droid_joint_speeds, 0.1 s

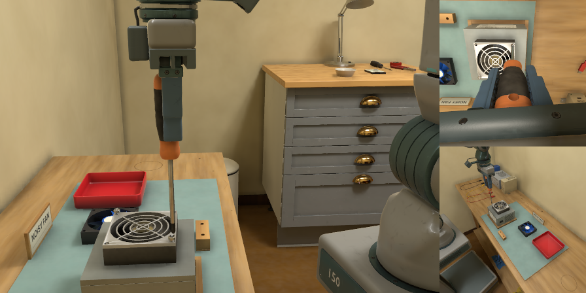R joints 9 -2 1 114 0 68 -1, 422 -47 277, 2 0 -100, 12 99 0, 32. Torso joints 462. Camera 504 438 408, -27 -91 -30, -96 28 0

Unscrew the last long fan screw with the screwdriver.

[0.01, 0.03, 0.07, -0.02, -0.05, 0.01, 2.21, 0.80, 0.000]
